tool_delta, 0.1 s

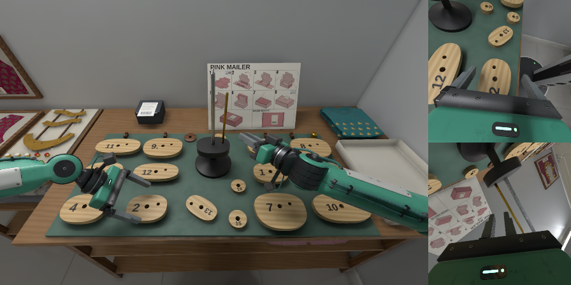R 100 404 444, -62 14 77, -76 -37 -54, 20. L -215 511 282, 71 71 -1, 3 -5 -100, 107. Base. Head 0 44. Camera 1397, 0 69 72, 100 0 0

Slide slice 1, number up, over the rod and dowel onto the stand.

R505492497507507517500 L500500500 B500500500 E501500
